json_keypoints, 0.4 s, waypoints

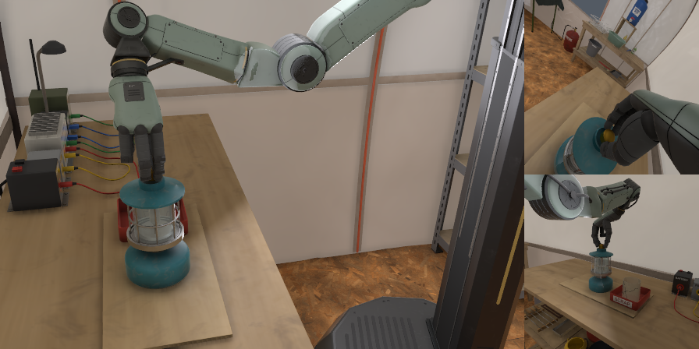R 651 300 241, 0 0 -100, -31 95 0, 22, tips 19 34 149, 31 75 150, 8 75 150, -13 49 80. Base. Camera 406 1183 698, 4 -89 -46, -100 -6 2
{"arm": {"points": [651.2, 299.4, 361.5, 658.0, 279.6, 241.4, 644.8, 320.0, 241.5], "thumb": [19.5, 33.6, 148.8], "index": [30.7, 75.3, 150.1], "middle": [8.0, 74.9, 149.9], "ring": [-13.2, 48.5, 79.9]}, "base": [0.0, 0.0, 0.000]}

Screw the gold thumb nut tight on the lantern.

{"arm": {"points": [650.9, 299.4, 361.3, 647.3, 287.5, 241.3, 654.7, 311.3, 241.4], "thumb": [20.4, 44.2, 146.2], "index": [30.1, 71.1, 148.9], "middle": [8.0, 70.9, 147.5], "ring": [-13.2, 48.6, 74.0]}, "base": [-0.1, 0.0, 0.000]}
